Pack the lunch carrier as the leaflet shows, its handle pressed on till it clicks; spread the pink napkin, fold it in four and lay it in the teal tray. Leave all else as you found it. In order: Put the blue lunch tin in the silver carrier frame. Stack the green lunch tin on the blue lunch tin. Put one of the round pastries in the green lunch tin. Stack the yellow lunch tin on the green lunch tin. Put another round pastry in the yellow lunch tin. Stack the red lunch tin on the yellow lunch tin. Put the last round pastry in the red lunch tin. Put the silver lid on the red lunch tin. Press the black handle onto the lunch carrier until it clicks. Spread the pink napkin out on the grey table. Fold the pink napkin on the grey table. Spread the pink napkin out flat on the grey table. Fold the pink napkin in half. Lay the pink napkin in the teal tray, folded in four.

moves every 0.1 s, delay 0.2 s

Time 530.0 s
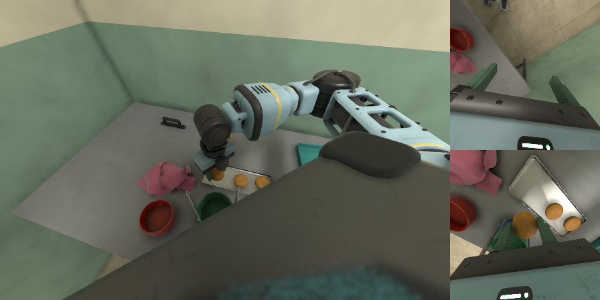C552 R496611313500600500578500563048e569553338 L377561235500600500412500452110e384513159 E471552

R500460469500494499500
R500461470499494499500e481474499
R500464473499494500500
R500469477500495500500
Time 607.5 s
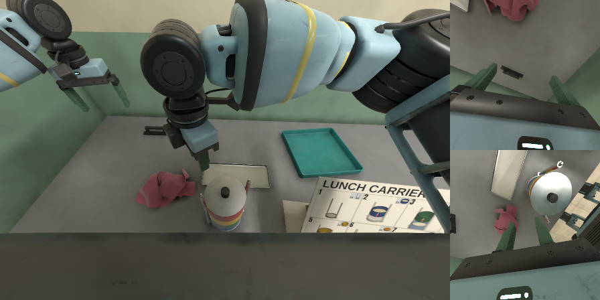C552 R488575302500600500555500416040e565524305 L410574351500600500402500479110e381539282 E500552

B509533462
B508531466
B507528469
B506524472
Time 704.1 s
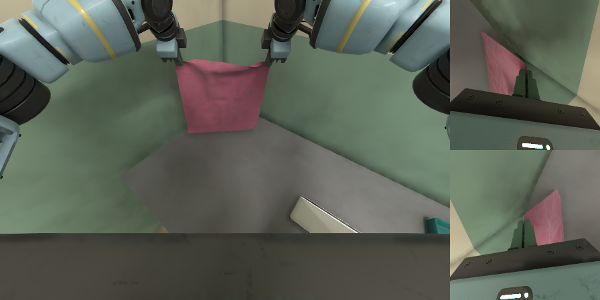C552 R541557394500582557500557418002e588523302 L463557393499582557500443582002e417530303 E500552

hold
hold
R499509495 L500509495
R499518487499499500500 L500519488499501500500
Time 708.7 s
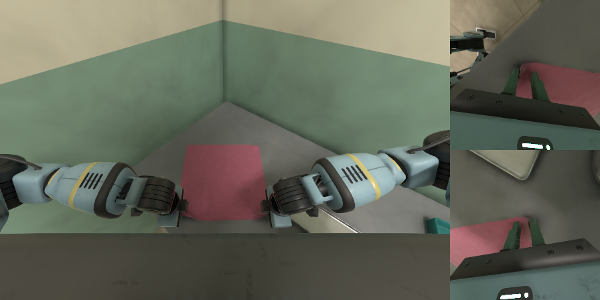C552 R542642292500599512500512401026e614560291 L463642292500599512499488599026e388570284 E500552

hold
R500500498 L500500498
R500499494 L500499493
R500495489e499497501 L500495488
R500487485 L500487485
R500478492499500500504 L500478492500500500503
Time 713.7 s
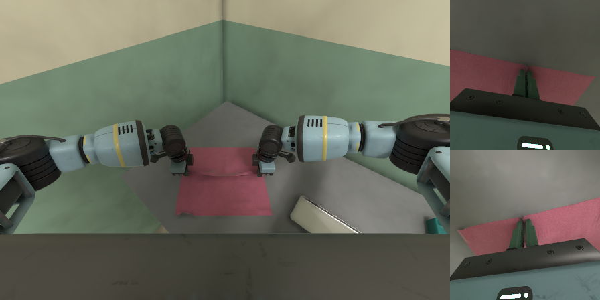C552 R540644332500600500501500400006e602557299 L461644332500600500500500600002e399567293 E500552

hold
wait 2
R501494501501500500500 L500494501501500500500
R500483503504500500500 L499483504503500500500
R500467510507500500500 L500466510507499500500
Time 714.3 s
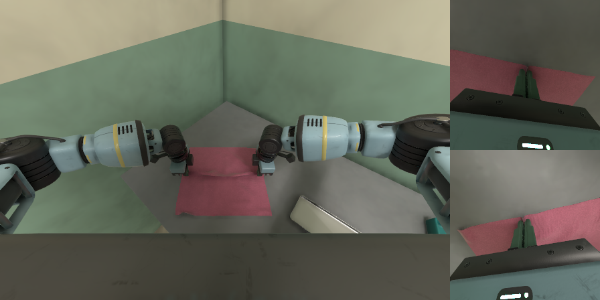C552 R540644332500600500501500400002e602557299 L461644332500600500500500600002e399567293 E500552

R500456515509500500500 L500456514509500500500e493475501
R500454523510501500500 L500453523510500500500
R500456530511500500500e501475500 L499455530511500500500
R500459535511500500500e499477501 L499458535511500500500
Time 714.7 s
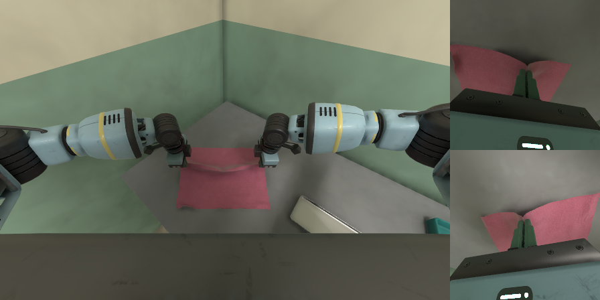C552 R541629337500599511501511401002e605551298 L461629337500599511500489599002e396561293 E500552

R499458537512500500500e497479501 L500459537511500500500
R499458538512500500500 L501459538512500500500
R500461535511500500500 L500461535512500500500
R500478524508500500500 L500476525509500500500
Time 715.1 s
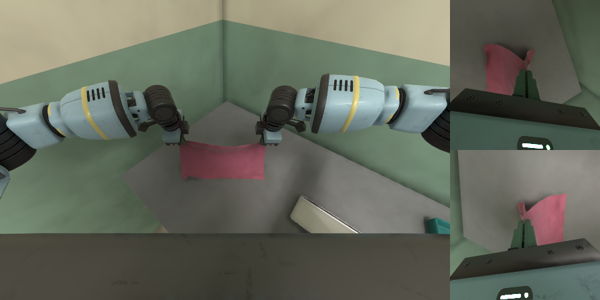C552 R540610352500596528501528404002e605541298 L461610352500596527499473596002e396552295 E500552

R500494512506500500500 L500494511506500500500
R500514492 L500514492
R500528474500500500500 L500528474500500500500
R500532461498500500500e511510495 L500533461497500500500e488512491
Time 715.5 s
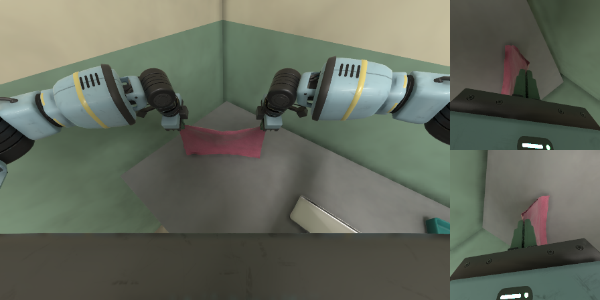C552 R540603360500593538501538407002e604537298 L461603360500592538499462592002e398548296 E500552

R500529455496500500500e511508494 L500529455496500500500e487510491
R501527452495500500500e510510494 L500527452495500500500e488511491
R501528452494500500500e509513495 L500528452493500500500e490513491
R500528453493500500500e507513496 L500528453493500500500e492514492
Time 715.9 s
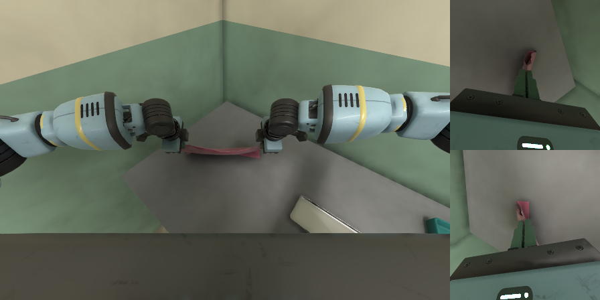C552 R540616344500594535501535406002e608541296 L461615343500594535499465594002e393552292 E500552

R500531454493500500500e504516497 L500531453493500500500e494515492
R500532456493500500500e502518498 L500533456493500500500
R500531460494500500500 L500532460493500500500
R500530464495500500500 L500531464495500500500
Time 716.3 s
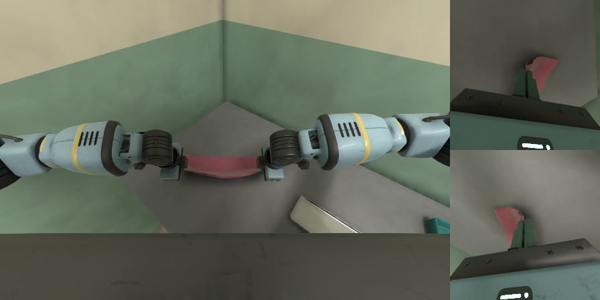C552 R540628324500597526501526403002e611548295 L461628323500597526499474597002e389559288 E500552

R500524471497500500500 L500524471497500500500
R500517478 L500517478
R500511486499500500500 L500510486
R500505494 L500505494
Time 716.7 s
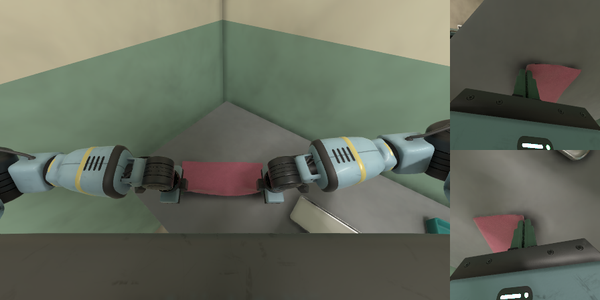C552 R540640309500598520501520402002e611555294 L461640309500598520499480598002e388566285 E500552

R500502499
R500500500
hold
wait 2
R500500500500500500522 L500500500500500500522
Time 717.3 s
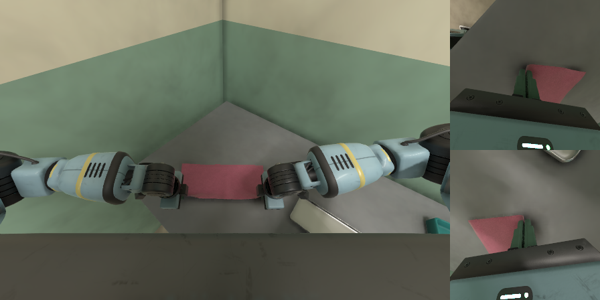C552 R540642307500598520501520402002e611558293 L461642307499598520499480598002e388568285 E500552

hold
hold
hold
R500500498 L500500498
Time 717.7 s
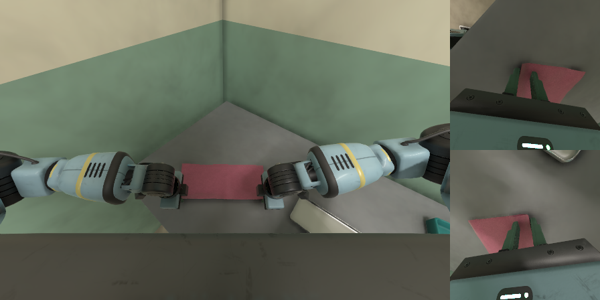C552 R540642307500598520501520402024e611558293 L461642307499598520499480598024e388568285 E500552

R500499492 L500500495
R500493486 L500498492
R500484483500501500500 L500495488
R498477484500505500503e500489502 L500490488
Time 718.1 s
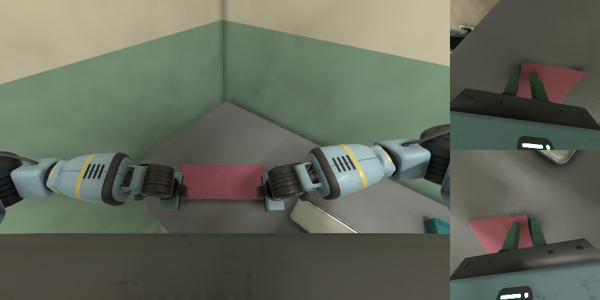C552 R541641304500598519501519402024e611558293 L461642305499598520499480598024e388568284 E500552

R494475486499510500500 L501484491500498500500
R490478489498514500503 L503480501499496499503e501489505
R488483490497516500500 L506479511499494499500e504487508
R488486491497518501503 L508481520499491499506
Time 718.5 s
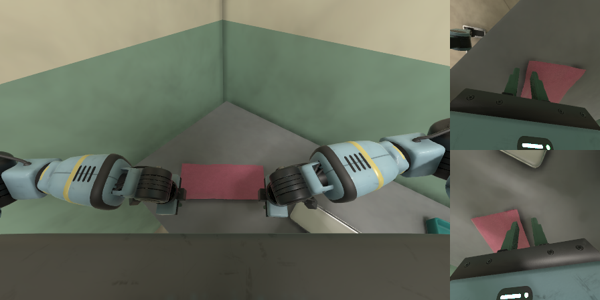C552 R539632298502598519491519402030e612555294 L462636301499598520497480598024e387567284 E500552

R487487491498519501500 L510484527498488498500
R486489492498519500503 L511487530498488498509
R484489494498518500500 L512487530498488498500
R483489496498518501504 L515487530498489498503
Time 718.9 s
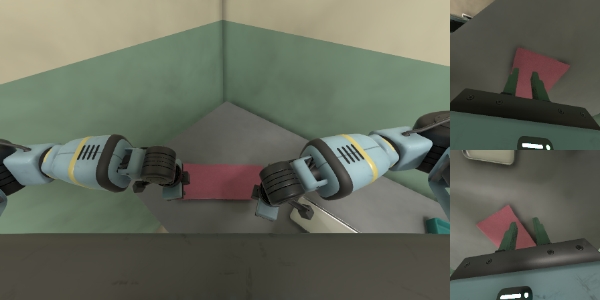C552 R533626294505599515465516408036e606554297 L465629310499599517483483597033e390563288 E500552

R482490496498519502500 L517488530498491498500
R482492497498519502503e482500507 L520488529498493498505
R482493498498518501500 L522489528498494499500
R481494501498518501503 L525490527498496499504
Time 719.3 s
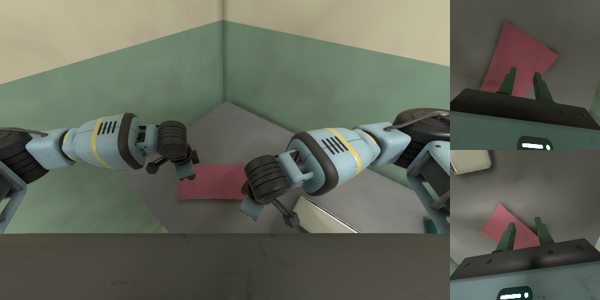C552 R526621292507599510440512421043e598556301 L472623323500599514468487594041e397562293 E500552

R482498503498518502500 L527493525497499499500e530495515
R482499505498519502503 L528496522497503499505e531495513
R481500506498519502500 L528498520497506499500
R481500507499518502503 L526499515497509500504
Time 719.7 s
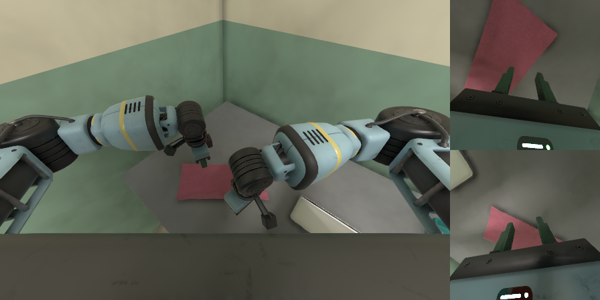C552 R518619292507600505421508440049e591556303 L483619334501600509464492593050e409560300 E500552

R482501508499518502500 L522501511497510500500
R483500511500518502504 L519500508498511501503
R484500512500518503500 L517500505498512501500
R485500513499518503503 L514500503498512501500
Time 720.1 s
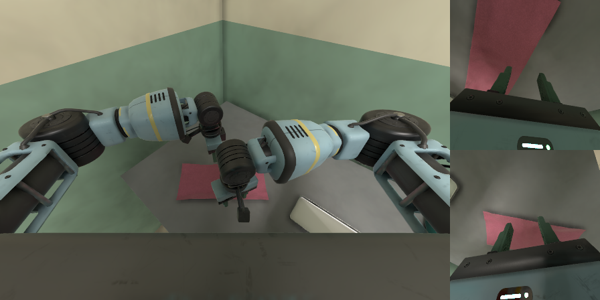C552 R510619296505600502407505464056e584559304 L493620340502600504477497597057e422560304 E500552

R485500514499518503500 L512500503498511501500
R487500512500515502500 L509500502499509501503
R491500508500510501500 L506500501500505500500
R495500504500506501500 L503500501500503500500
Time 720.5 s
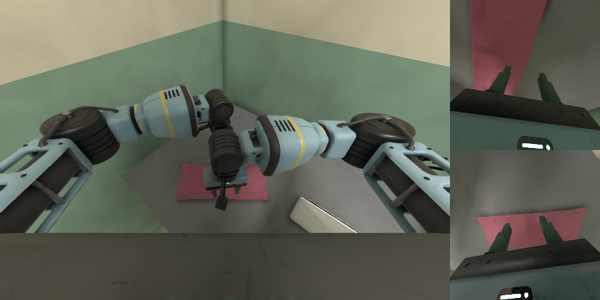C552 R503620302501600500401501490059e580562305 L499620342501600501494500600060e430559306 E500552

R497500502 L502500501
R499500501500502500500
hold
hold
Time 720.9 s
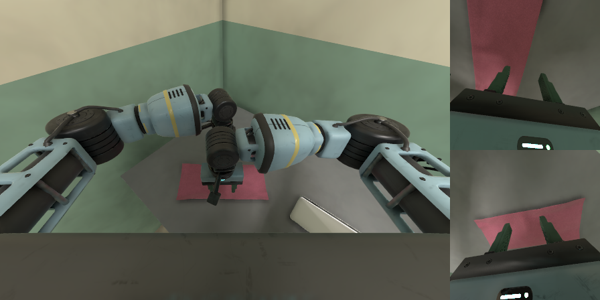C552 R501619303500600500400500498059e578562305 L501620342500600500498500600060e432559306 E500552

hold
hold
Re500490503
Re499479505
Re497473505
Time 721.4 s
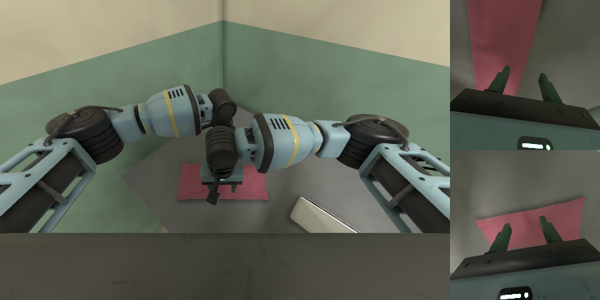C552 R501620303500600500400500499059e578562305 L501619342500600500498500600060e432559306 E500552

Re496472503
Re495473502
Re496480501
hold
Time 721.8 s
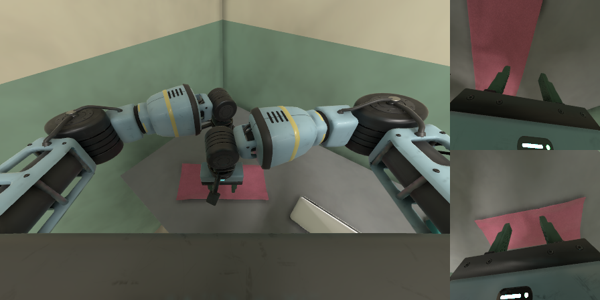C552 R501619303500600500400500499059e577552307 L501619342500600500498500600060e432559306 E500552

hold
R501506502503499500495
R501514504507499500489 L500501500500501500492
R502524505511499500500 L501510499499501500500
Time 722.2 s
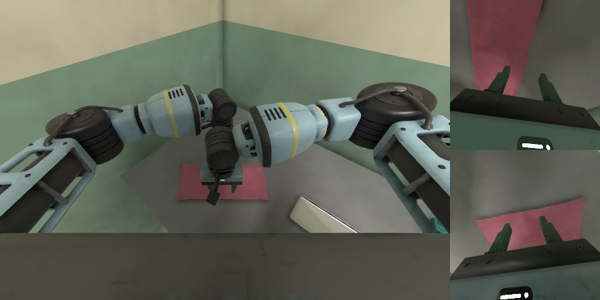C552 R501620304500600500400500499058e576547307 L501620342500600500498500600060e432559306 E500552

R502531508513499501500 L501521499498500500496
R502535508514499501500 L502535499497499500500
R501534507513499501500e492516500 L502544500497499500500e512520497
R501530504508500501500e492516499 L502543499
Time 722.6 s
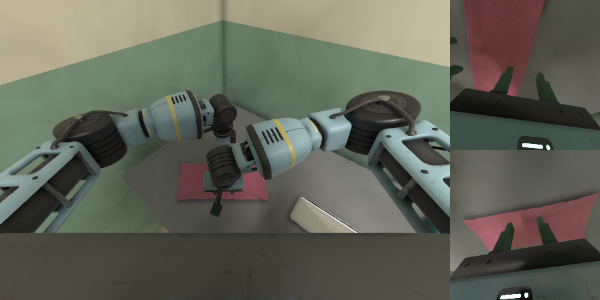C552 R502631307500599517400500497048e575551307 L501626342500600498498502600048e434562306 E500552

R501524502504500500500e495513499 L501534500499500500500
R500516500 L501522500
R500510500 L500512500
L499505500
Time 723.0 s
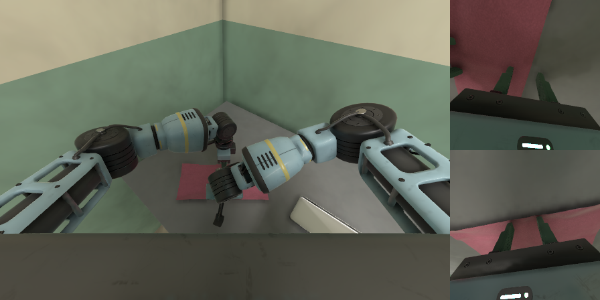C552 R503643308499596527400500496048e572558306 L502642341500600495498505600048e438570304 E500552

hold
hold
L500502498
R500503500500500500490 L500503496500500500487
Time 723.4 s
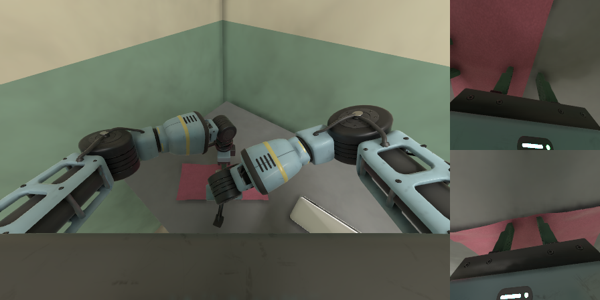C552 R502643308499596528400500497048e572559307 L502644342500600496498504600048e439571303 E500552

R500503500500500500490 L500503493
R500503500500500500490 L500503491499500500477
R501503500500500500490 L499503492
R501503500499500500490 L499503493499500500490
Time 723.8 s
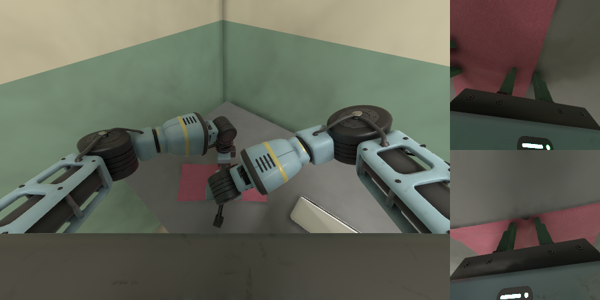C552 R502643308499596528400500496038e571559307 L502644340500600496498504600028e438572303 E500552

R501503500499500500490 L499503492499500500490
R501503500500501500490 L499503493500499500493
R501503500500501500491 L500503495500500501494
R501503500499500500492
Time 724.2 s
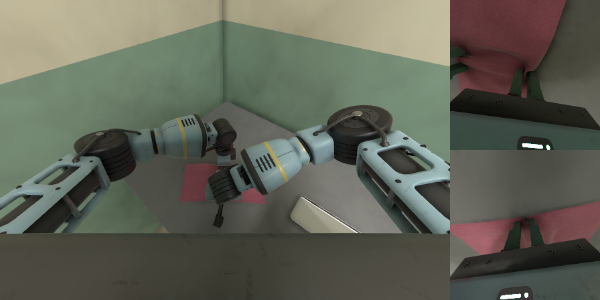C552 R502643308499596528400500496017e571559306 L502644337501600495498505600006e436572303 E500552

R501503500499500500494
R501503500499500500495 L499503500
hold
hold
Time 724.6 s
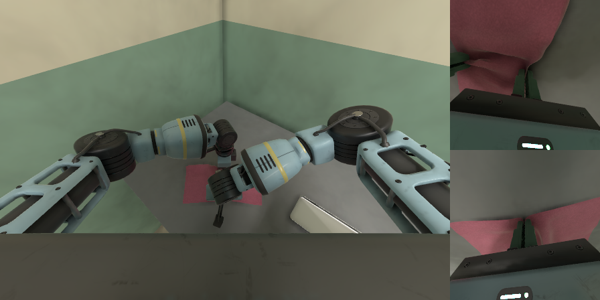C552 R502643308499596528400500497003e572559306 L502644336500600495498505600004e436572303 E500552

R501503500
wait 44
R501495500 L499495500
R501485500500500500500 L499485500
R500469501 L500469501501499500495
R500457500e505470502 L500457500e492476506
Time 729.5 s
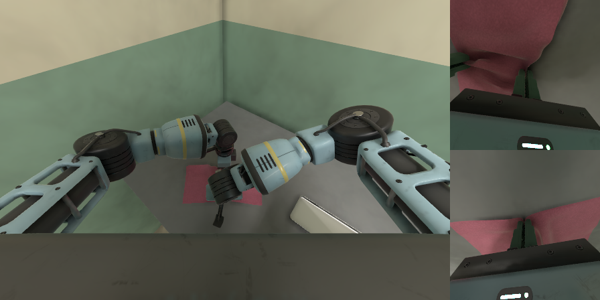C552 R503643308499596528400500497003e572558306 L502643336500600495498505600003e436572303 E500552

R500450500e505465502 L500449500e493472506
R500447500e506465500 L500446500e494472505
R501448501e507468498 L500448500500500500500e495473504
R501448503500499499500e507468497 L500448502500499500500
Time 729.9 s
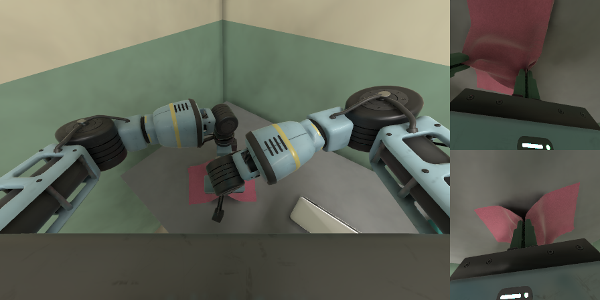C552 R502625308499596528400500497003e574547307 L502626336500600497497503600002e433563305 E500552

R504457507500496498500e510473496 L500457507500496499500
R507465513500492498500 L500465513501492498500
R511476521500488497500 L499476519501488498500
R514483527500485496500 L499483524501485497500
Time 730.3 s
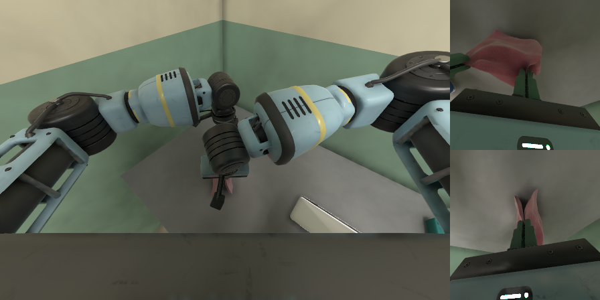C552 R503604310499596528400501494003e578534306 L502605337501600497495503600002e431552307 E500552

R515487530501483496500 L499487527501483496500
R515488531501482496500 L499488527502482496500
R515489532502482496500 L499488526502482497500
R515489532502482496500 L499489524502482497500
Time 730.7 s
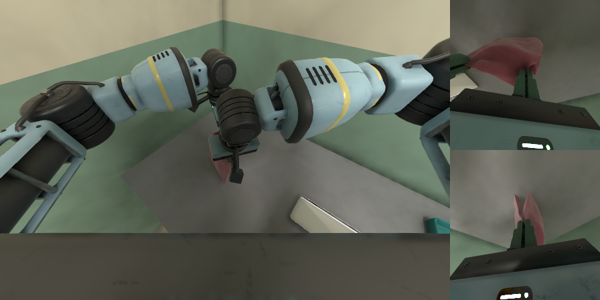C552 R509595320498596528404506473003e586530304 L501596347506600499474503597002e433548307 E500552

R514491530502483496500e513495495 L500491522503482496500
R513494527502483497500e510497496 L499493519503482496500
R512497525503482497500e511499496 L498496516503483497500
R512498524503482497500e510503497 L498498514503483497500
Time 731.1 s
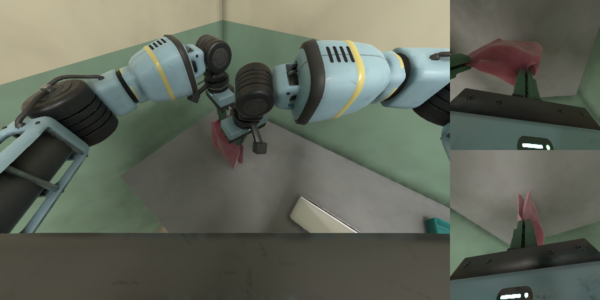C552 R515591333496595530415512450003e592528302 L501591357511599504449502586002e435546307 E500552

R511498525503482497500e509502497 L499498513504482497500
R510499525503482497500e507504498 L499498512504482497500
R510498525504482497500 L499498512504482498500
R509498525504482497500 L500498511504482498500
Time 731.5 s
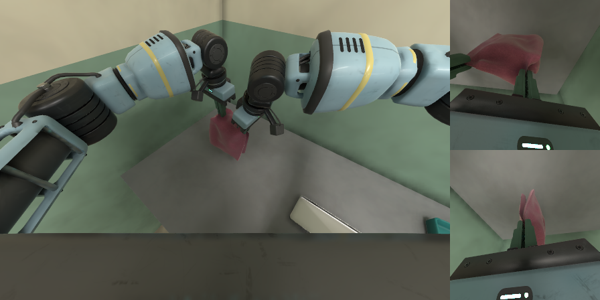C552 R520589344492595532431518429003e596528300 L500589363513598512429501570002e435545307 E500552

R509499525504483498500 L501499511504483498500
R509499526504483498500 L500499511504483498500e502496500
R509499526504482498500 L501499511504482498500
R507498526504482499500 L501498510504482498500
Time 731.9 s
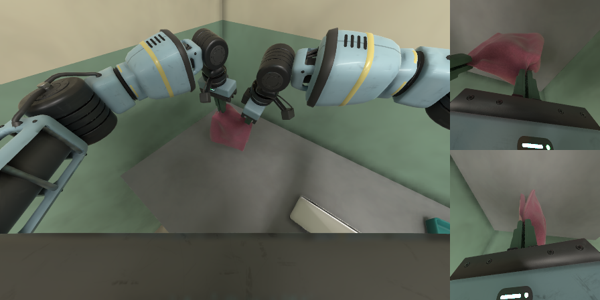C552 R524588355487593534453524415003e599531300 L500589368512597521413500549002e435545307 E500552

R507498527504482499500 L502498510504483499500
R506498527505482499500 L503498510504483499500
R506499527505482499500 L504498510504482499500
R505499527505483500500e495507503 L504499510504482499500
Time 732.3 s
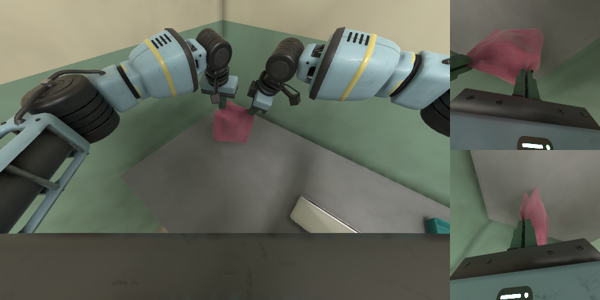C552 R528587366480592535477530407003e600534300 L500588373507595529403500525002e438544307 E500552

R504499526504483500500e492506504 L505498509504483500500
R504498523504484500500e491507504 L504499508504485500500
R503498517503488500500e492506503 L503499506503489500500
R502499510502493500500 L502499504502493501500
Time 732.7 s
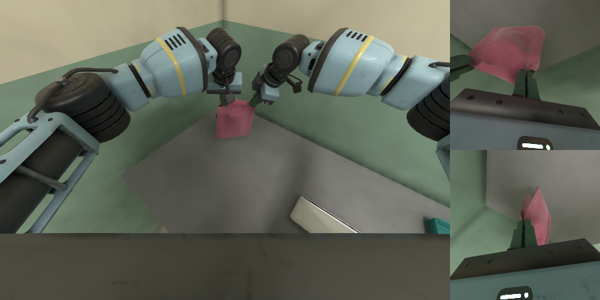C552 R530587378472590534501536407003e597537301 L502587377500593536400500499002e444543307 E500552

R500501505501497500500 L501501502501496501500
R500500503501498500500 L501499501
hold
hold
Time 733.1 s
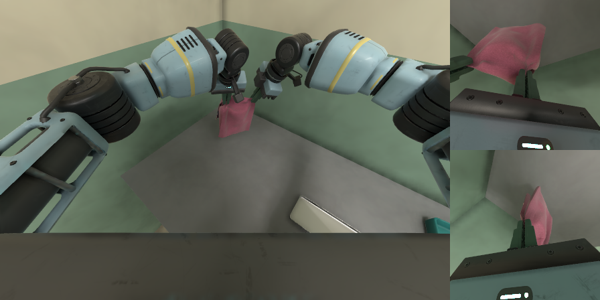C552 R531587383467589533513539409003e594539303 L503587379494592539401500487002e449543307 E500552

hold
hold
hold
hold
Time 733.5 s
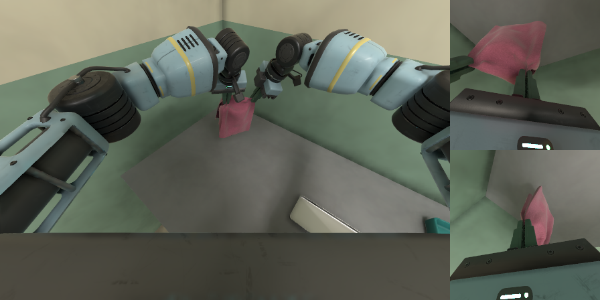C552 R531587383467588533514539409003e594540303 L503587379494592539401500486002e449543307 E500552

hold
hold
hold
hold
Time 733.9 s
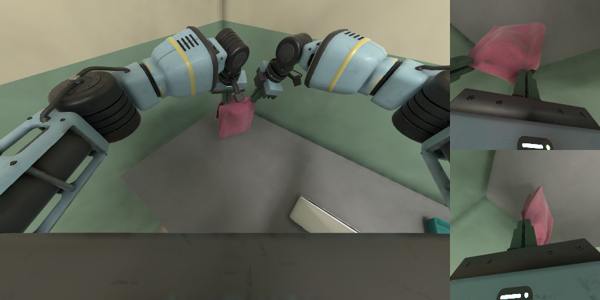C552 R531587383467588533514539409003e594540303 L503587379494592539401500487002e449543307 E500552

hold
hold
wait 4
B498497497
B495492491
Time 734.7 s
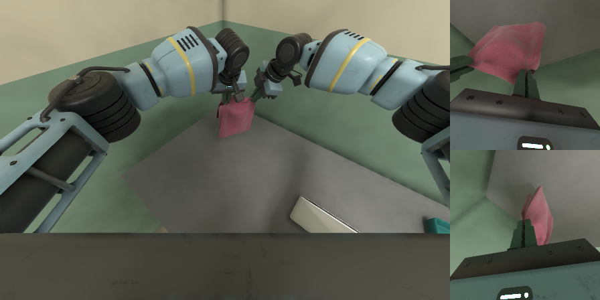C552 R531587383467588533514539409003e594540303 L503587379494592539401500487002e449543307 E500552

L501500499500499500500 B491486485
L503499499 B488480479
B485476474
B482472470
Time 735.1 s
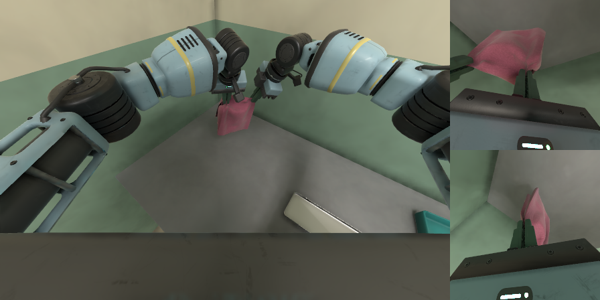C552 R531587383467589533514539409003e593540304 L503587379495592538401500486002e447543307 E500552

B480469467
B478466464
B477465462
B477465462
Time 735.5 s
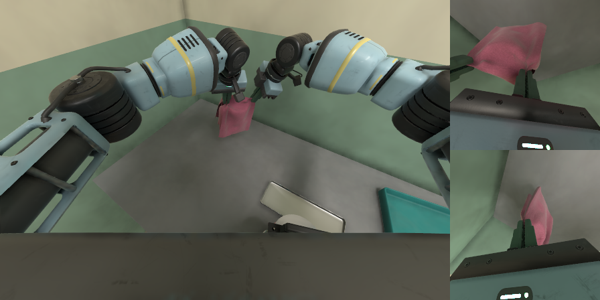C552 R531587383467588533514539409003e591540305 L504587379494592538401500486002e446543307 E500552

B477465462
B478467464
B480469467
B482472470
